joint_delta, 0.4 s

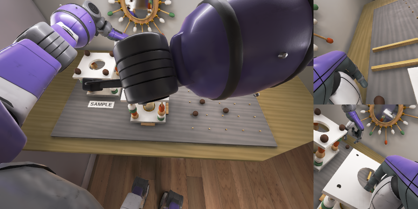R joints 121 4 -96 126 -124 88 -72, 338 132 187, -2 6 -100, 95 30 -1, 21, tips 14 21 124, 15 69 126, 6 45 62, -10 43 55. L joints 90 37 -50 27 98 -78 -68, 606 353 64, -13 -11 -99, -65 76 0, 22, tips 15 -21 124, 15 -73 125, 6 -43 74, -10 -40 66. Torso joints 445. Base. Head 20 59. Camera 144 23 493, 48 18 -86, 34 -94 0

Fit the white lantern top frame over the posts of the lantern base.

R489501483507470499518484t502515497i502483495m500500500r500500500 L487495504494501510489501t500500500i500501500m500500500r500500500 B500500500 E500499
